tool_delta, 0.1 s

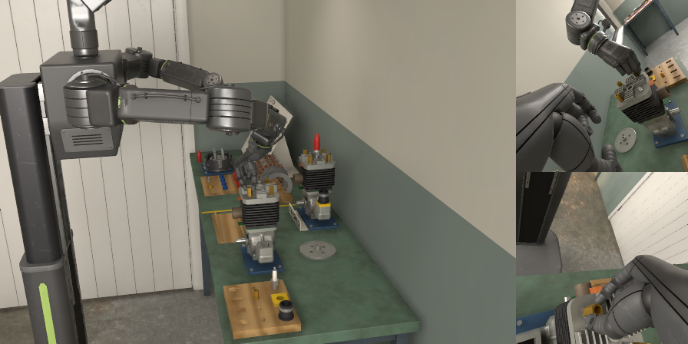R -34 539 1382, 14 98 -11, -79 18 59, 6, tips 12 26 105, 13 52 106, 5 37 62, -8 34 55, -18 32 50. L -83 463 1632, 17 95 -26, -51 31 80, 18, tips 14 -18 90, 14 -60 91, 5 -36 62, -8 -34 55, -18 -32 50. Base. Camera 776, -1 34 94, 100 2 0

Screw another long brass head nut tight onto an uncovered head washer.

R500501502500498489497t501500500i501494500m500500500r500500499l500500500 L500500500500500500501t500500500i500500500m500500500r500500500l501500500 B500500500
